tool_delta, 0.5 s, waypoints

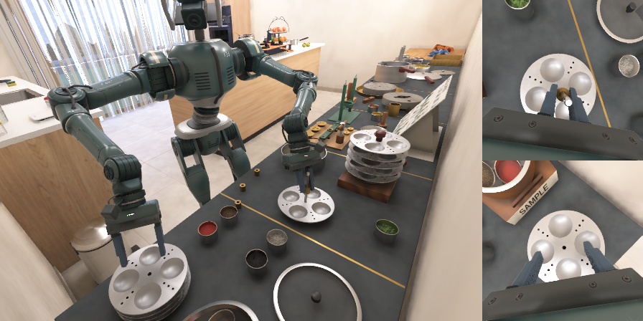R -262 466 358, 13 88 -45, -96 0 -29, 76. L 179 488 603, 15 91 -39, -94 0 -35, 21. Base. Camera 1350, -4 52 85, 100 7 0

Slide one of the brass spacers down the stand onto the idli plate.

R500500499 L481499537501500502479 B500500500
